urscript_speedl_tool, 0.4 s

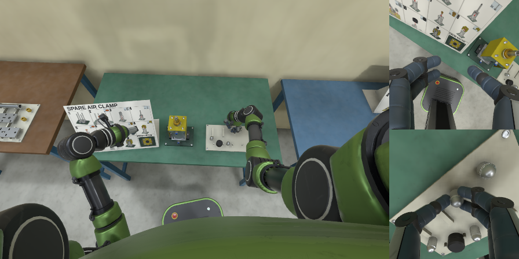R 219 965 493, 0 100 1, 81 1 -58, 9, tips 0 -13 144, 12 13 145, -12 14 145. L -275 660 301, -6 92 40, 88 -14 46, 39, tips 0 29 146, 12 -27 146, -12 -28 146. Base. Camera 1001, 0 89 45, 100 0 0

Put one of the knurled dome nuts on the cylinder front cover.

speedl(in_tool([-0.100, -0.100, -0.168, 0.38, 0.35, -0.01]), a=5) # right
rq_move(255) # right
set_thumb([0.000, 0.000, 0.000]) # right
set_index([0.000, 0.000, 0.000]) # right
set_middle([0.000, 0.000, 0.000]) # right
speedl(in_tool([0.000, 0.000, 0.000, 0.00, 0.00, 0.00]), a=5) # left
rq_move(174) # left
set_thumb([0.000, 0.000, 0.000]) # left
set_index([0.000, 0.000, 0.000]) # left
set_middle([0.000, 0.000, 0.000]) # left
set_base([0.000, 0.000, 0.000])
